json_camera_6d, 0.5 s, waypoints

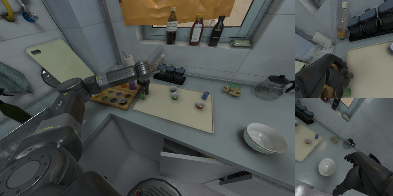R 429 61 200, 8 71 70, 52 -63 58, 96, tips 15 -12 123, 21 106 124, 4 106 125, -13 107 122, -28 104 102. L -6 -64 669, 8 71 70, 15 69 -71, 25, tips 15 -26 125, 24 -65 126, 6 -66 125, -10 -40 65, -21 -39 58. Base. Head 32 37. Camera 1273, -8 -71 -70
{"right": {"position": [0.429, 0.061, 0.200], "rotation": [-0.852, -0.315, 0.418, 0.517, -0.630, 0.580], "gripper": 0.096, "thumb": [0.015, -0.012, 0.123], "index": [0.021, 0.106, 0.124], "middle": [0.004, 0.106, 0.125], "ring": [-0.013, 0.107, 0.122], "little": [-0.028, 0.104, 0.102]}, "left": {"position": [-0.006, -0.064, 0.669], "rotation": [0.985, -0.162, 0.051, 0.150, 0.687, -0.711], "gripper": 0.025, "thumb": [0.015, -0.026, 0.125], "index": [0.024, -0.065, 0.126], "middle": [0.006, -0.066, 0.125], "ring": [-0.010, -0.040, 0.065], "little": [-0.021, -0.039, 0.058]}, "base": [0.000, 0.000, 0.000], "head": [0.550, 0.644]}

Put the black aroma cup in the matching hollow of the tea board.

{"right": {"position": [0.429, 0.061, 0.200], "rotation": [-0.852, -0.315, 0.418, 0.517, -0.630, 0.579], "gripper": 0.096, "thumb": [0.015, -0.012, 0.123], "index": [0.021, 0.106, 0.124], "middle": [0.004, 0.106, 0.125], "ring": [-0.013, 0.107, 0.122], "little": [-0.028, 0.104, 0.102]}, "left": {"position": [-0.007, -0.077, 0.655], "rotation": [0.985, -0.163, 0.052, 0.151, 0.687, -0.710], "gripper": 0.009, "thumb": [0.016, -0.038, 0.122], "index": [0.023, -0.057, 0.124], "middle": [0.006, -0.061, 0.124], "ring": [-0.010, -0.040, 0.061], "little": [-0.020, -0.039, 0.055]}, "base": [0.000, 0.000, 0.000], "head": [0.549, 0.644]}
